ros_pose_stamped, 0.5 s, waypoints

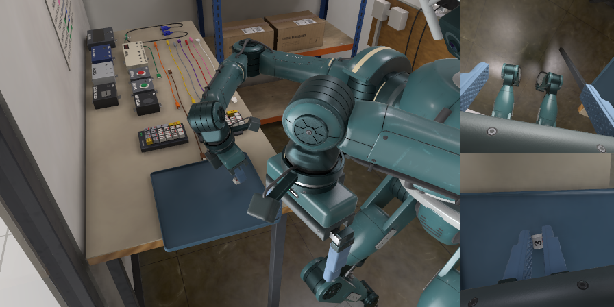R 368 -299 847, -34 3 -94, 6 100 1, 14. L 479 41 1047, 0 0 -100, 0 -100 0, 110. Base. Camera 714 264 1465, -38 -67 -64, -85 53 -4
right_pose: {position: {x: 0.3680, y: -0.2987, z: 0.8470}, orientation: {x: -0.030, y: -0.985, z: -0.008, w: 0.172}}
right_gripper: {position: 0.0136}
left_pose: {position: {x: 0.4793, y: 0.0414, z: 1.0471}, orientation: {x: 1.000, y: 0.001, z: 0.000, w: 0.000}}
left_gripper: {position: 0.1100}
base: {forward: 0.0000, left: 0.0000, turn_left: 0.000}

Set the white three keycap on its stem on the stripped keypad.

right_pose: {position: {x: 0.3125, y: -0.4046, z: 0.8642}, orientation: {x: 0.240, y: -0.955, z: 0.037, w: 0.169}}
right_gripper: {position: 0.0092}
left_pose: {position: {x: 0.4791, y: 0.0412, z: 1.0472}, orientation: {x: 1.000, y: 0.001, z: 0.000, w: 0.000}}
base: {forward: -0.0001, left: 0.0000, turn_left: 0.000}
